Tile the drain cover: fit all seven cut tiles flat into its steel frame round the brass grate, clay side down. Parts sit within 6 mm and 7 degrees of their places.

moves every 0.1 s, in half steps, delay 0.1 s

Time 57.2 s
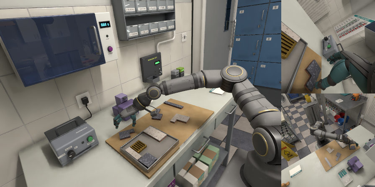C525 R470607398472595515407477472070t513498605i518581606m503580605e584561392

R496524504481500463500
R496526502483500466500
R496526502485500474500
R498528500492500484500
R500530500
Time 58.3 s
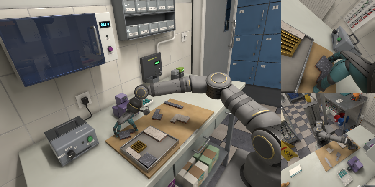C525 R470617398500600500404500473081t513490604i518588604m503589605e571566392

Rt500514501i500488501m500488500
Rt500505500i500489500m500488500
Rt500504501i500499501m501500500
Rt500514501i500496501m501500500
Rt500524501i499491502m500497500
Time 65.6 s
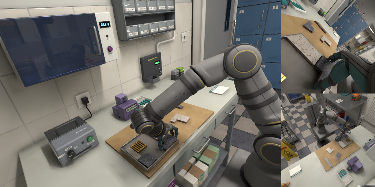C525 R515613372509599506572490568075t513497604i518584605m503584606e563532352

R504456516502498510500t500495500
R507448538505496520500
R506454574509494530500
R503468608511490532500t500499500i499500500
R510480632513488524500
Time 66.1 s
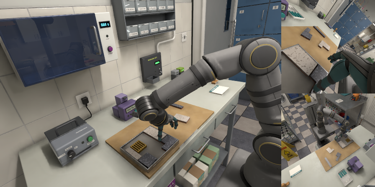C525 R516604378497600509572496570081t513492604i519587605m503587606e571527347

R522488639514488514500
R544498637514488506500
R562506626514490500500
R581514598512490496500
R592522567510492494500
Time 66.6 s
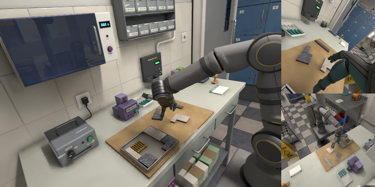C525 R522602409485597518565496576081t513491604i518587605m503587606e578526346

R583524538506492496500
R565522518504494498500
R536514507
hold
hold
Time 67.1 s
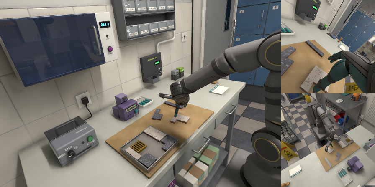C525 R539607418487597522561490579081t513491604i518587605m503587606e582524341

hold
R498508502492500496500t500502501i500497501m500499500
R498514504484500490500t500508501i500492501m500493500
R498522506476500485500t500508501i500492501m500499500
R498526506472500483500t500505501i500498500m500499499
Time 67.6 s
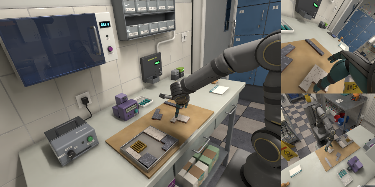C525 R540608418489598518560492579077t513495605i518583606m503585606e581525343

R498528504476500485500t500499499i500502499m500499499
R498530504482500489500t500502499i500499499m500496500e491514544
R500530502490500494500t500502499m500495500
R500528502t500503500i500496500m500495500
R500520500t500504500i500498500m500499500
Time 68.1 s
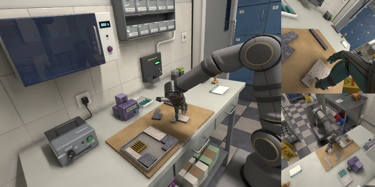C525 R539615418500600501560500580067t513500604i518579605m503580605e579528353

Rt500512500i500493500m500497500
Rt500502500i500499500m500499500
Rt500497500m500498500
hold
Rt500503500i500497500m500497500
